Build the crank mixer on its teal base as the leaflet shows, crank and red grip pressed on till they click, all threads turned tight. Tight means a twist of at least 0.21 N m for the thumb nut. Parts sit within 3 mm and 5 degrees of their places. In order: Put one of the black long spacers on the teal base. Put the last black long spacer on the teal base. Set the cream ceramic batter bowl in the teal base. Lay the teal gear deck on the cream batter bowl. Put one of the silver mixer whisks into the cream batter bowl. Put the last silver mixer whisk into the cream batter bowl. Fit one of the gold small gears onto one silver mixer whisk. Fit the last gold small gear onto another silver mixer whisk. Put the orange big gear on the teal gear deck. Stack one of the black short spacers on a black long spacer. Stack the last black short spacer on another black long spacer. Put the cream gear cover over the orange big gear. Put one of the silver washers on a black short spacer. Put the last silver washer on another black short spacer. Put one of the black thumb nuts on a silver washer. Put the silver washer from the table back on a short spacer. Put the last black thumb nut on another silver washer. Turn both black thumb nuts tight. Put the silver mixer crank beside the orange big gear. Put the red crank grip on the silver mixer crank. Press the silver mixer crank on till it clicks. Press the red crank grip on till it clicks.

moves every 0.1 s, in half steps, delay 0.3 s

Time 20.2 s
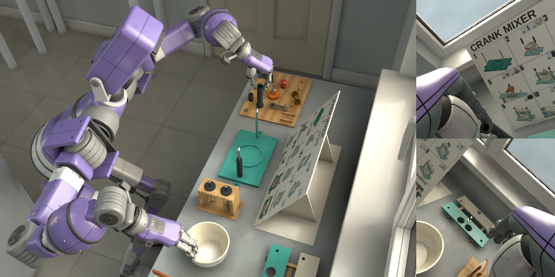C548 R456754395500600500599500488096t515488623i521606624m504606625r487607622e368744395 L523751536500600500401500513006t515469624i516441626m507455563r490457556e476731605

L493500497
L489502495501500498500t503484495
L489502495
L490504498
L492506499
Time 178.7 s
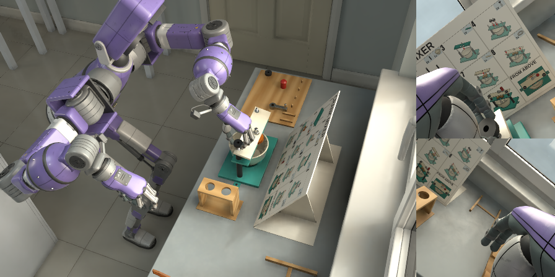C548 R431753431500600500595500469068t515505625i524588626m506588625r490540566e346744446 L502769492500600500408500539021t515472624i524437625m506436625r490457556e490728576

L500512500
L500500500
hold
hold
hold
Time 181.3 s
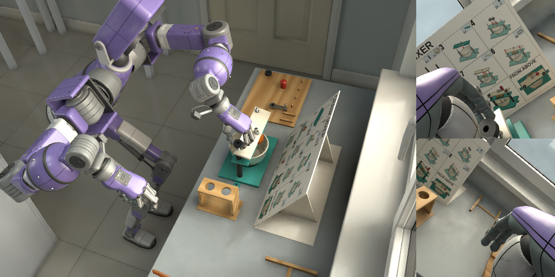C548 R431753431500600499595500469068t515505625i524588626m506588625r490540566e346744446 L502770492500600501408499539021t515472624i524438625m506436625r490457556e490729576

L500514500
L500498500
hold
hold
Lt503482495i499509498
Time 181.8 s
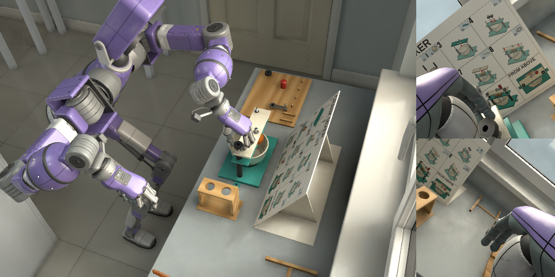C548 R431753431500600499595500469068t515505625i524588626m506588625r490540566e346744446 L502772492500600501408500538021t514472624i524438625m506436625r490457556e490730576

hold
hold
hold
L502492501
L504486500
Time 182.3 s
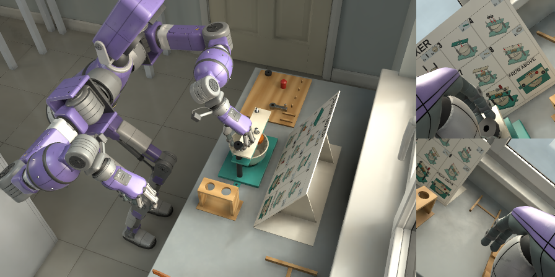C548 R431753431500600500595500469068t515505625i524588626m506588625r490540566e346744446 L502771492500600501408499539021t516472624i524437625m506436625r490457556e490730576

L513486501
L519490501
L516494502
hold
hold
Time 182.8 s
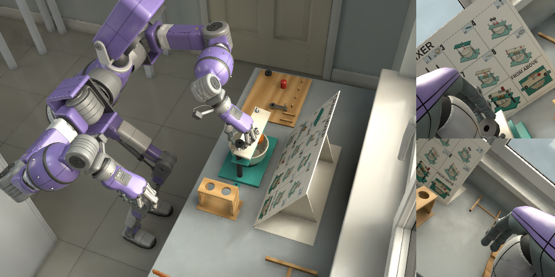C548 R431753431500600500595500469068t515505625i524588626m506588625r490540566e346744446 L504769492500600501408499538021t516472624i524437625m506436625r490457556e490729576

hold
L497500501t500482494i498509496m500509497
L492502499
L490502498499500502500
L487502499
L487502499497500501500
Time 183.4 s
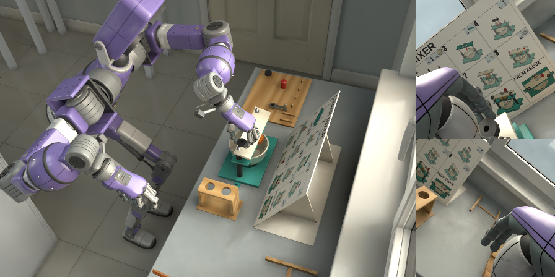C548 R431753431500600500595500469068t515505625i524588626m506588625r490540566e346744446 L505769492500600501408499539021t515472624i524438625m507436625r490457556e490729576

L492506499
L496510498
L500512500
L500512500
L500512500
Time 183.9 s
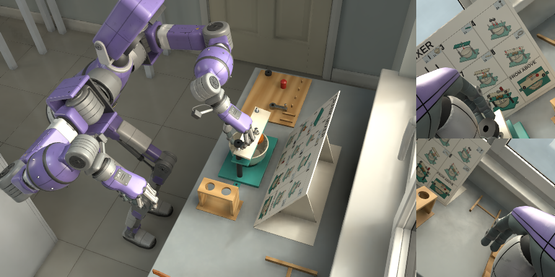C548 R431753431500600500595500469068t515505625i524588626m506588625r490540566e346744446 L502770492499600500408499539021t515472624i524438624m507435625r490457556e490730576

L500514500
L500500500
Lt503482495
hold
hold
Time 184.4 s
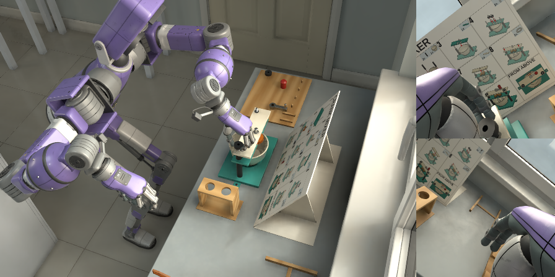C548 R431753431500600499595500469068t515505625i524588626m506588625r490540566e346744446 L502772492499600500408499538021t514472624i524438624m507435625r490457556e490731576

hold
hold
hold
L500500500
hold
L500502500
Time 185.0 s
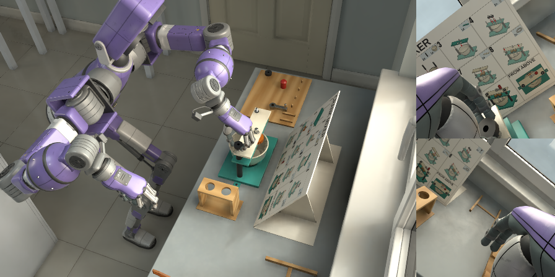C548 R431753431500600500595500469068t515505625i524588626m506588625r490540566e346744446 L502771492499600500408499539021t515472624i524438624m507436625r490457556e490731576

L500508500
L500512500
L500514500
L500500500
hold
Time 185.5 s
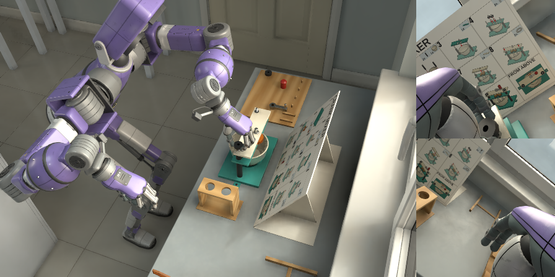C548 R431753431500600499595500469068t515505625i524588626m506588625r490540566e346744446 L502772492499600500408499539021t515472624i524438624m507436625r490457556e490731576

hold
hold
hold
hold
hold
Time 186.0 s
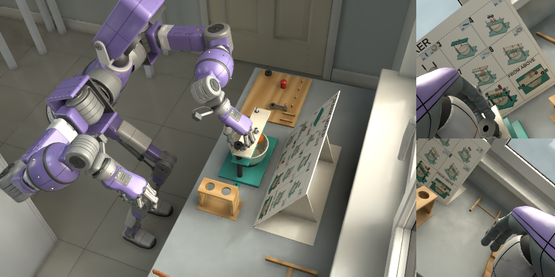C548 R431753431500600500595500469068t515505625i524588626m506588625r490540566e346744446 L502772492499600500408499539021t515472624i524438624m507436625r490457556e490731576

L502500501
hold
L502504501
L500508500
L500512500
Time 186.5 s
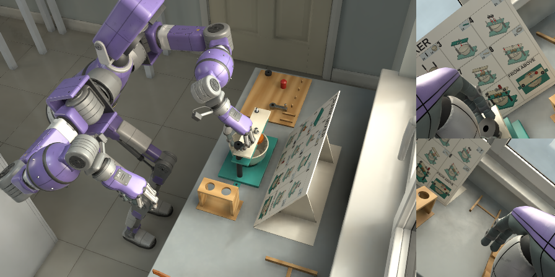C548 R431753431500600499595500469068t515505625i524588626m506588625r490540566e346744446 L503771492499600500408499539021t516472624i524438624m507436625r490457556e490731576

L500514500
L500500500
hold
hold
hold
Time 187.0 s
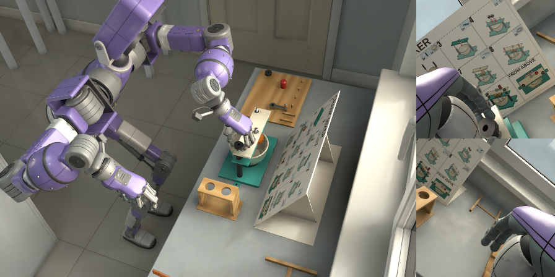C548 R431753431500600499595500469068t515505625i524588626m506588625r490540566e346744446 L503772492499600499408499539021t516472624i524438624m507436625r490457556e490732577

hold
hold
Li499508498m499510496
L500500500
hold
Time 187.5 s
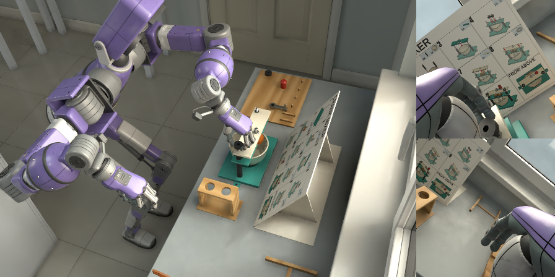C548 R431753431500600499595500469068t515505625i524588626m506588625r490540566e346744446 L502772492499600500408499539021t516472624i524438624m507436625r490457556e490732576

L502504501
L502508501
L500512500
L500514500
L500500500
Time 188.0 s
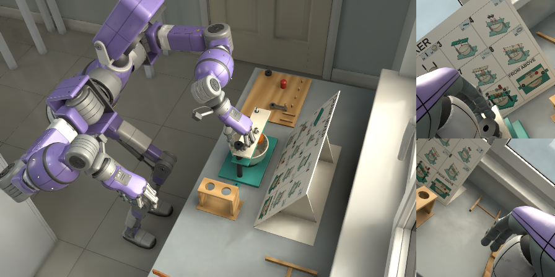C548 R431753431500600499595500469068t515505625i524588626m506588625r490540566e346744446 L503772492499600500408499539021t516472624i524437625m506436625r490457556e490732577

hold
Lt500482495
hold
hold
hold
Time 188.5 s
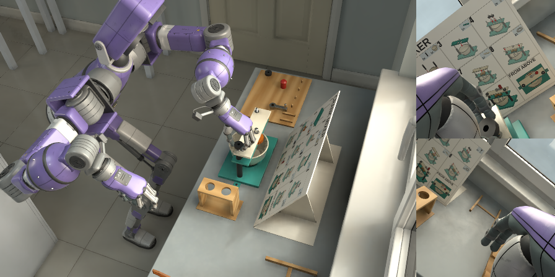C548 R431753430500600500595500469068t515505625i524588626m506588625r490540566e346744446 L503772492499600500408499539020t516472624i524438625m506436625r490457556e490732577

hold
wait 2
L500504500
L500508500
L500514500
L500516500
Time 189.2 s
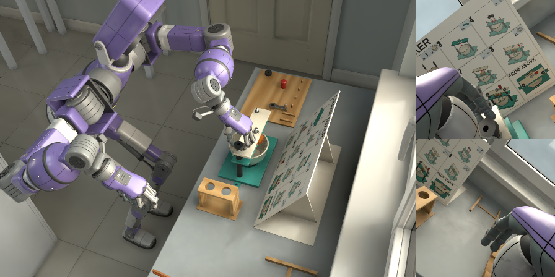C548 R431753431500600499595500469068t515505625i524588626m506588625r490540566e346744446 L503772492499600500408499539020t516472624i524438625m506436625r490457556e490732577

hold
L500500500
hold
hold
hold
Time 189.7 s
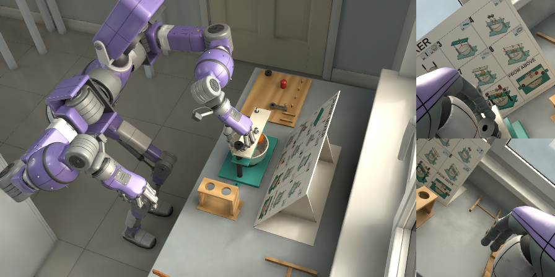C548 R431753431500600499595500469068t515505625i524588626m506588625r490540566e346744446 L503772492499600499408499539020t515472624i524438625m506436625r490457556e491732577

hold
hold
hold
L500498500
L502494501
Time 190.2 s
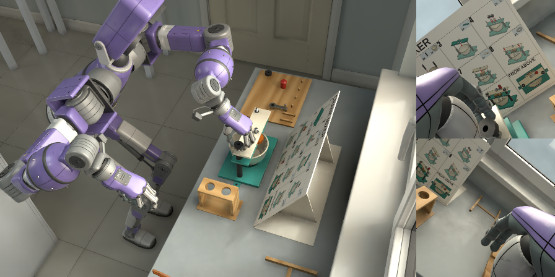C548 R431753431500600499595500469068t515505625i524588626m506588625r490540566e346744446 L502772492499600500408499539020t515472624i524438625m506436625r490457556e490732576

L504490500
L506488502
L506488502
L507490503
L510490502
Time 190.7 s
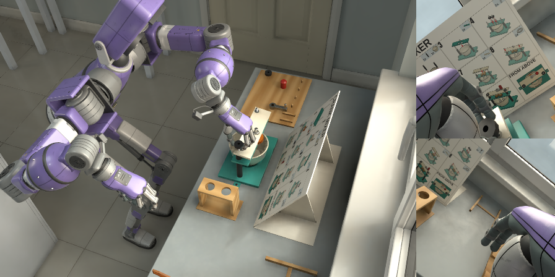C548 R431753431500600500595500469068t515505625i524588626m506588625r490540566e346744446 L503771492499600500408499539020t515472624i524438625m506436625r490457556e490732576

L510492502
L507492503
L506494502
hold
hold
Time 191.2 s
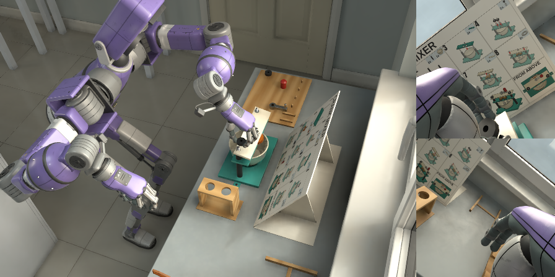C548 R431753431500600500595500469068t515505625i524588626m506588625r490540566e346744446 L505768493499600500408499539020t515472624i524438625m506436625r490457556e490731577

hold
Rt500499500i500501500m500499500
Rt500496500i498506500m500487496
Rt500490500i495512500m499466480
Rt500485499i493515498m500460462
Rt500487498i493511497m501471459
Ri496505498
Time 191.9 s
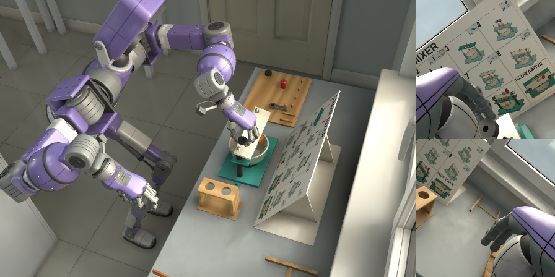C548 R431753431500600500595500469068t515504625i523590626m506585625r490540566e346744446 L506767493499600500408499539020t515472624i524438625m506436625r490457556e491730577

hold
Rm500499494
Rm500500495 Li498509497
hold
hold
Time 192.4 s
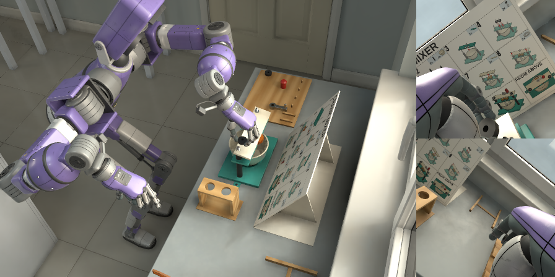C548 R431753431500600500595500469071t515489623i515605624m506543579r490540566e346744446 L506767493499600500408499539020t515472624i524438625m506436625r490457556e491730577

hold
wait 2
R511502511494492498500t500504501i500496501 L509498525
R522506524492484494500t500512502i500487502 L522494552
R534510538486478492500t500517501i500483501 L536492582
R540512545482472491500t500514501i500486501 L542492597e522498595
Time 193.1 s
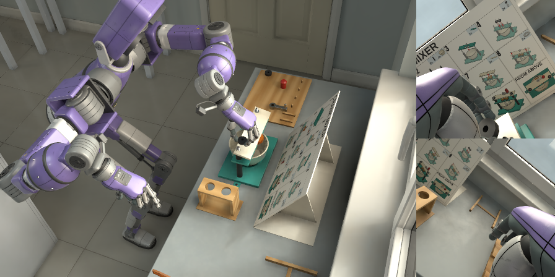C548 R431753431500600500595500469071t515488623i515605624m506543574r490540566e346744446 L506767493499600500408499539021t515473624i524438625m506436625r490457556e491730577

R543512548480468490500t500511500i500488500 L545490607e516496604
R545512549480468490500t500512500i500488500 L545488607502500501500e510502601
R545514549480468490500t500514500i500489500 L545490607e504508601
R543514548481468488500t500511500i500488500 L542494599e497506592
R543514548481468488500t500509500i500495500 L530514570
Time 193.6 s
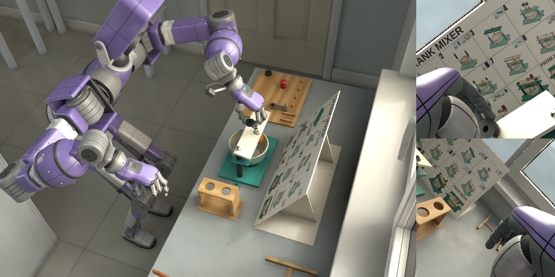C548 R440756439508599487599491490043t515506625i515586626m506543574r490540566e347744445 L514765513499600500408499539021t515473624i524438625m506436625r490457556e495731598

R543512548481470488500t500502500i500495500 L515530537
R544514546480470490500t500503500i500497500 L506526511
R544514546480468490500t500501500 L503512503
R542514545480468490500t501509498i501491498m500500499r500501499
R542514545481468488500t500503499i500497499m500500501r500501500
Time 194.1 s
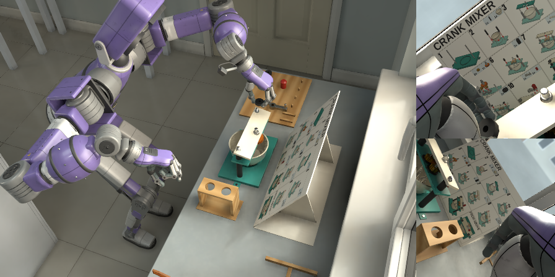C548 R452759452523594474596482521021t515522625i515572626m506543574r490540566e350743444 L523767534499600500408499539020t515473624i524438625m506436625r490457556e495734618

R544514546481468488500t500501500i499501500m500500501
R544514546483470489500t500497501r500500501
R544514546482470491500
R544514546480468490500i500501500
R543514543480468490500
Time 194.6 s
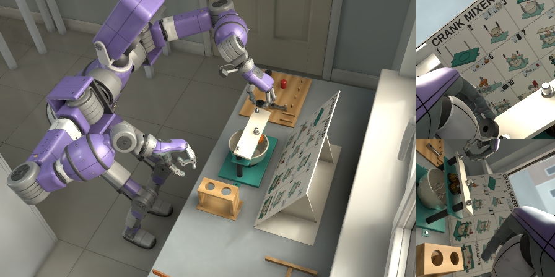C548 R465762464541585467584480551014t515526624i515567625m506543574r490541566e358741441 L523769535499600500408499539020t515473624i524438625m506436625r490457556e495735619

R545514544481468488500e547492491
R545514544481468488500e546490493 Le501496503
R544514546481468488500e550490494
R543514543480470490500
R543514543480470490500
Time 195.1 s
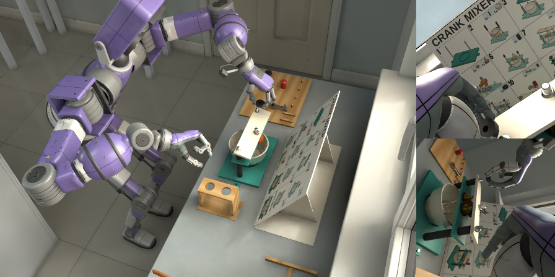C548 R477765476558575467564484575017t515524624i515569625m506543575r490541566e369740438 L523769535499600501408499538020t515473624i524438625m506436625r490457556e495734618

R543516543480468490500
R541514543480470490500
R534510533484476491500
R525508523490482494500
R514504512495490496500
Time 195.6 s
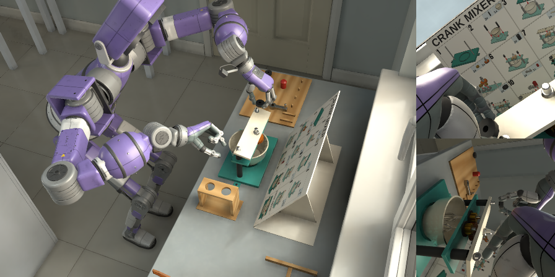C548 R489769488573563473539494592017t515524624i515569625m506543575r490541566e384738438 L523769535499600500408499538020t515473624i524438625m506436625r490457556e495734619

Lt500482495
hold
hold
R508508497t500502500
R518516494t500506499i500496499m500500498r500500499
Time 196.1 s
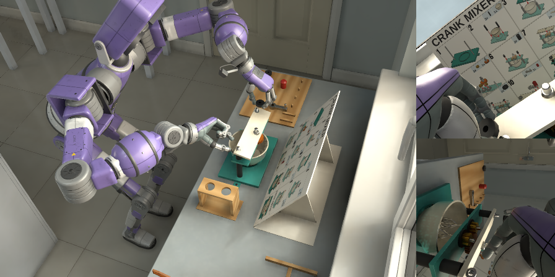C548 R495770493579557479526501597017t515524624i515569625m506543575r490541566e391738438 L523769535499600500408499539021t515473624i524438625m506436625r490457556e495734619

R521520496t500503500i500499500m500500499
R519516497t500502500i500499500
R517514496t500505499i500496499m500500499r500500498
R512510496t500502500i500497500m500500501r500500501
R507506499t500504500
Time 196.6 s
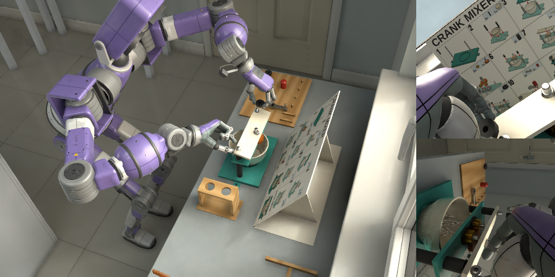C548 R497773492579557479526500597012t515528624i515567625m507543573r490541566e393739439 L523769535499600500408499538021t514473624i523438625m506436625r490457556e495734619

Ri500499501
Rt500503500i500497500
Rt500503500i500496500
Rt499503500i500496500
Rt499503500i500496500
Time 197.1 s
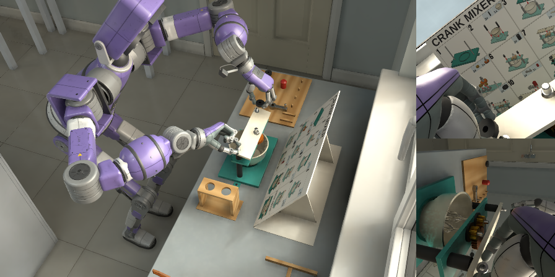C548 R500775492579557479526500597007t515532624i515565625m507543574r490541566e395740439 L523769535499600500408499539021t514473624i523438625m506436625r490457556e495734619

Rt500500499i500499500
Rt501504499i501496499m500500498r500500498
Rt502505498i501495498m500500497r500500497
Rt501506499i501494498m500500497
Rt500504499m500500497r500500497
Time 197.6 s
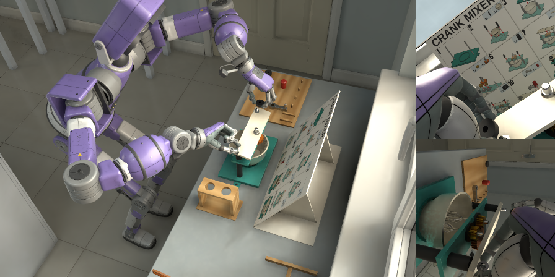C548 R500775492579557479526500597003t515534624i515561626m507543574r490541567e395740439 L523769535499600500408499539021t514473624i523438625m506436625r490457556e495734619

Rt500501500m500500497r500500497
Rt500499500i500499500m500500497r500500497
Rm500500497r500501498
hold
hold
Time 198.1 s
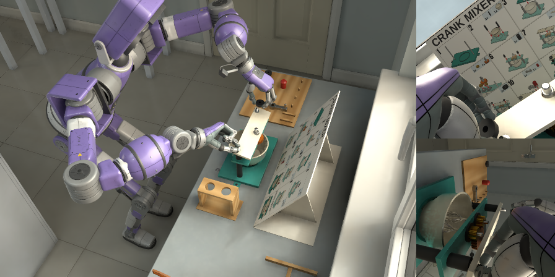C548 R500775492579557479526500597000t516539623i516557624m507544570r490541562e395740439 L523769535499600500408499538021t514473624i523438625m506436625r490457556e495734619

Ri500499500m500500501
Rt500496501i500502500m500500502r500499502
Rt499492502i499506501r500499504
Rt499490502i499508501m499500502r500499505
Ri499507501m499500502
Rt500496500m500500502r500500502 Lt502481495
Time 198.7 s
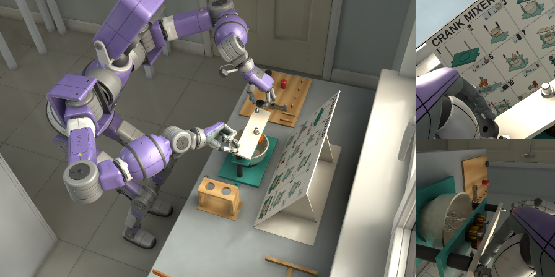C548 R500775492579557479526500597000t516538623i516558625m507544568r490541560e395740439 L523769535499600500408499539021t514473624i523438625m506436625r490457556e495734619

Rm500500502
Rm500500502
Rm500500502
Rm500500502
R495496502
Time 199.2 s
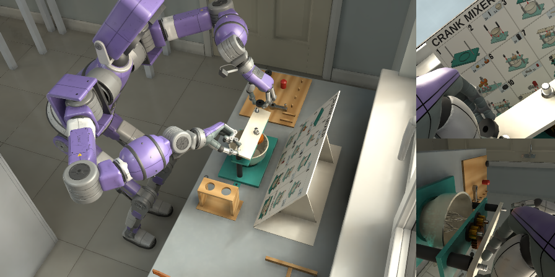C548 R500775492579557479526500597012t515528625i515566626m506544571r490540566e395740439 L523769535499600500408499539020t515473624i523438625m506436625r490457556e495734619

R478480506
R467468508
R474472506
R486484503
hold
hold
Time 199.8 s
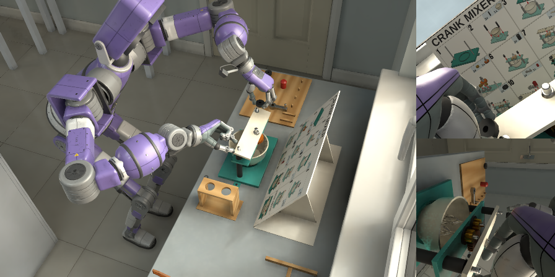C548 R496772493579557479526500597012t515528624i515567626m506544574r490540566e392739438 L523769535499600500408498539020t515473624i523438625m506436625r490457556e495734619

hold
Rt500499500
Rt500493501i499507501
Rt500481502i499521501
Rt500469500i500532499
Rt500468498i501531497
Rt500477497
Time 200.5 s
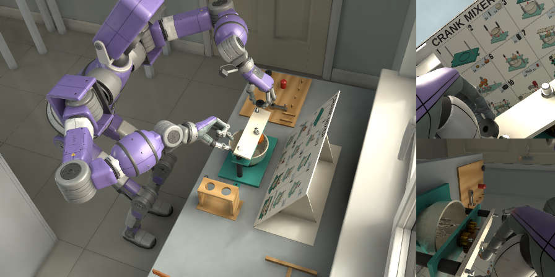C548 R495770493579557479526500597015t515526625i515568626m506544574r490540566e391739438 L523769535499600500408499538020t515473624i523438625m506436625r490457556e495734619

hold
hold
hold
R496504500504506506500t500503501i500491502e502494501
R491510501509512510500t500509502i500486502
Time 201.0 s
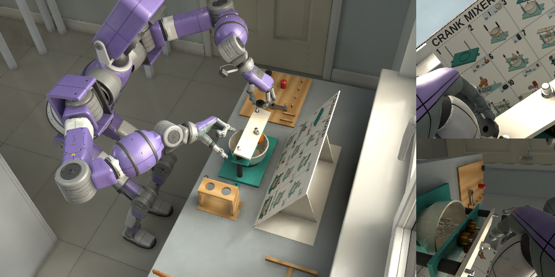C548 R495770493579557479526500597071t515489623i515605624m506544574r490540566e391739438 L523769535499600500408499539020t515473624i523438625m506436625r490457556e495734619

R487514499515518515500t500515501i500484497
R484518498518522520500t500513499i499489493
R482520497519524523500t500510495i500490486
R483522499519526523500t500508490i501489485
R484520498520526521500t501511484i502489490
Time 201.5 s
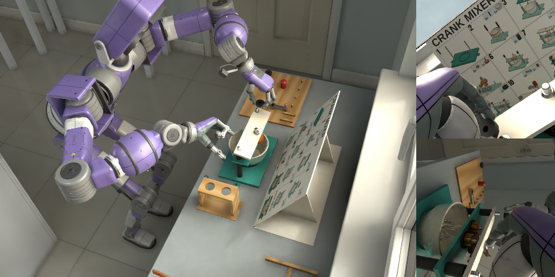C548 R493772493574563477533497594056t515497625i515591625m506544574r490540566e391738438 L523769535499600500408499539020t515473624i523438625m506436625r490457556e495734619

R482520497520526521500t501510487i501490496
R482520497520524521500t501512491i501494499
R484522498519524523500t501510497i501495500
R484522498521526524500t500503499i500497499e503496499
R484522498520524521500i501496499m500500498r500500499e500492500
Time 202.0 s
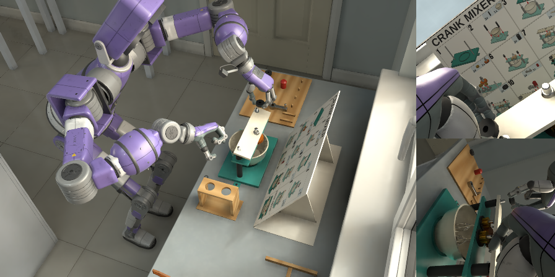C548 R487778492553581475555490583029t516515609i517573608m506544574r490540566e391739438 L523769535499600500408498539020t515473624i523438625m506436625r490457556e495734619

R483522495520524521500t500500499i500499500m500500501r500500501
R483522495519524523500t500502500m500500501
R483528495519526523500t501504500r500500501 L500502500
R484532496519526523500t500501500i500499500
R483538493519526523500t500502499i500496499m500500498r500500498
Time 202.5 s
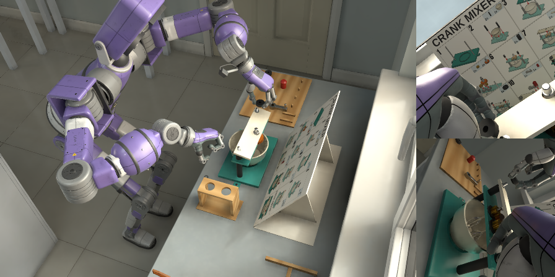C548 R482784492531593481574489566019t516521606i518567607m506544573r490540565e391739438 L523768535499600500408499539020t515473624i523438625m506436625r490457556e495734619

R483546495520524521500t500501500i500499500m500500499r500500499
R483566495518522518500t500503499i500498499m500500499r500500499
R487582495515518517500t500501501i499502501m500500501r500500501
R493578497507512509500i500502501
R497560501503504503500
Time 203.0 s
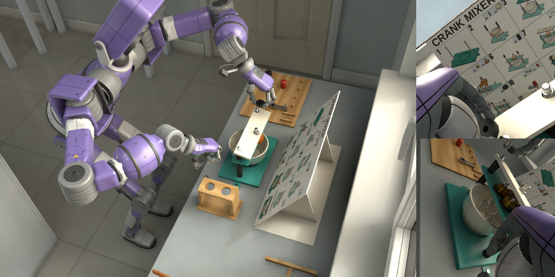C548 R477793491508599493589496546014t517525606i517566607m506544573r490540565e392741438 L523769535499600500408499539020t515473624i523438625m506436625r490457556e495734619

R500532500
hold
R500500500
hold
R499502502
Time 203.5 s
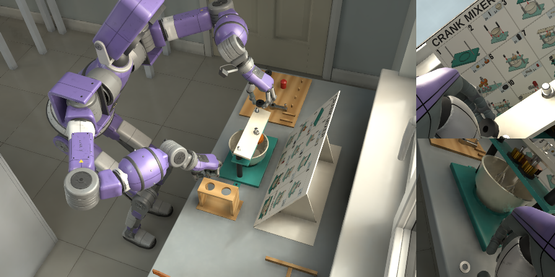C548 R475810490499600500593500538014t517526607i517568608m506544574r490540566e392748438 L523769535499600500408499538020t515473624i523438625m506436625r490457556e495734619

R496516509
R492532519
R491540518e508510501
R495534511
R498520506
R499508502
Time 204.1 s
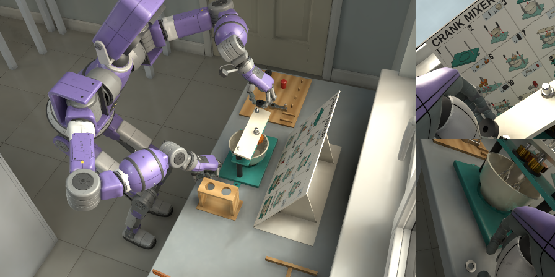C548 R474813492500600500593500538014t517526607i517568608m506544574r490540566e393750439 L523769535499600500408499539020t515473624i523438625m506436625r490457556e495734619

hold
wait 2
Lt502481494m500509497
Rt500505500i500495500
hold
Rt501504500
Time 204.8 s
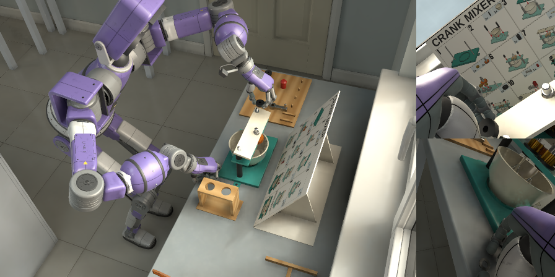C548 R473818494500600500593500538014t517526607i517568608m506544574r490540566e394751439 L523768535499600500408499539020t515473624i523438625m506436625r490457556e495734619

Rt501502500i501495501
hold
Rt500502500i500495500
Rt500503500i500495500
Ri501495500
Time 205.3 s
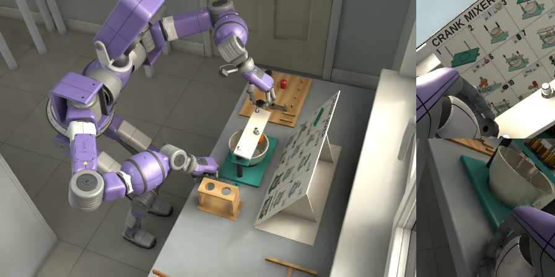C548 R473818494500600500593500538006t518531607i518561608m506544574r490540566e394751439 L523769535499600500408499539020t515472624i524438625m506436625r490457556e495734619

Rt500500499i500499500
Rt500501498i500498498m500500499r500500499
Rt500503497i500497497m500500497r500500497
Ri500497498
Rt500504498m500500497r500500497
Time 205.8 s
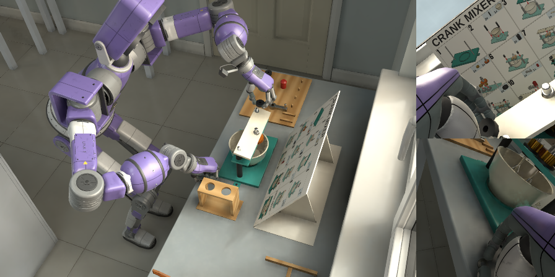C548 R473818494500600500593500538003t518532607i519558608m506544574r490540566e394751439 L523769535499600500408499539020t515472624i524438625m506436625r490457556e495734619

Ri501495499m500500497r500500497
Rm500500497
Rm500500497r500500497
hold
R500486500m500500497r500501498
